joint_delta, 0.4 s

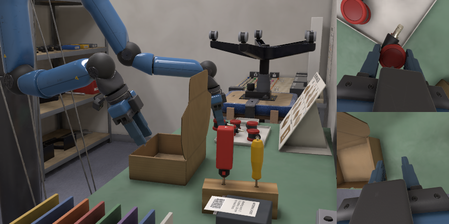R joints 14 -4 110 19 -85 -8, 495 -244 179, 42 23 -88, -1 -97 -26, 35. L joints 12 23 62 -4 -71 8, 610 347 87, 22 11 -97, 35 -94 -3, 49. Torso joints 802. Base. Camera 874 -1248 486, -28 93 -22, 96 29 0

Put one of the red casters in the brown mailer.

L447385726507326409491 B500500500
